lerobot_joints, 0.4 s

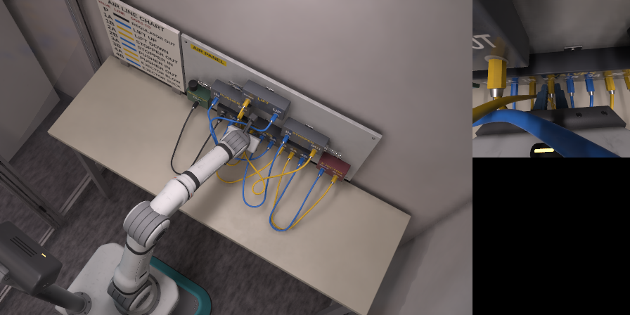R joints 8 16 95 13 33 -19, 695 -60 983, 60 4 -80, 5 -100 -1, 13. Torso joints 313. Base. Camera 12 -357 2536, 35 17 -92, 53 -85 4
{"j1.pos": 7.9, "j2.pos": 16.0, "j3.pos": 95.2, "j4.pos": 12.9, "j5.pos": 33.0, "j6.pos": -19.1, "grip.pos": 12, "t1.pos": 312.6, "forward.pos": 0.0, "left.pos": 0.0, "turn_left.pos": 0.0}

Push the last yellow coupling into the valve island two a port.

{"j1.pos": 7.9, "j2.pos": 16.3, "j3.pos": 94.6, "j4.pos": 12.7, "j5.pos": 33.8, "j6.pos": -18.8, "grip.pos": 25, "t1.pos": 312.6, "forward.pos": 0.1, "left.pos": 0.0, "turn_left.pos": 0.0}
